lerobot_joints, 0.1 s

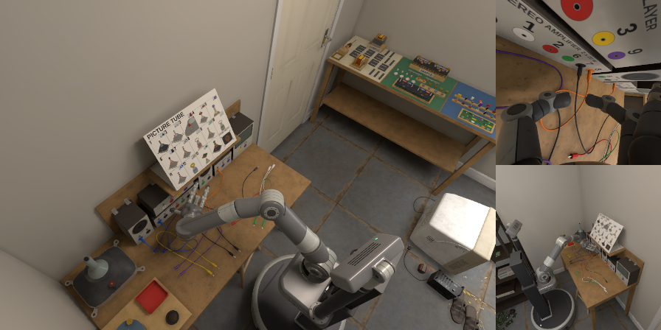R joints -7 43 35 88 -106 90 116, 729 149 79, 51 -58 -63, 9 -69 72, 23, tips 0 -24 158, 30 125 157, 0 22 160, -30 124 157. Torso joints 532. Camera 117 593 1460, 33 -49 -81, -77 -63 7
{"j1.pos": -6.7, "j2.pos": 42.7, "j3.pos": 34.9, "j4.pos": 87.7, "j5.pos": -106.5, "j6.pos": 90.4, "j7.pos": 115.8, "grip.pos": 15, "thumb_x.pos": 0.0, "thumb_y.pos": -24.2, "thumb_z.pos": 158.1, "index_x.pos": 30.3, "index_y.pos": 125.1, "index_z.pos": 156.6, "middle_x.pos": 0.0, "middle_y.pos": 21.9, "middle_z.pos": 160.3, "ring_x.pos": -30.3, "ring_y.pos": 124.4, "ring_z.pos": 157.3, "t1.pos": 531.5}

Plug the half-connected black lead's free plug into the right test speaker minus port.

{"j1.pos": -6.5, "j2.pos": 42.3, "j3.pos": 35.0, "j4.pos": 87.9, "j5.pos": -106.1, "j6.pos": 90.7, "j7.pos": 115.9, "grip.pos": 15, "thumb_x.pos": 0.0, "thumb_y.pos": -24.1, "thumb_z.pos": 158.2, "index_x.pos": 30.3, "index_y.pos": 124.6, "index_z.pos": 157.2, "middle_x.pos": 0.0, "middle_y.pos": 22.0, "middle_z.pos": 160.2, "ring_x.pos": -30.3, "ring_y.pos": 124.8, "ring_z.pos": 157.0, "t1.pos": 531.7}
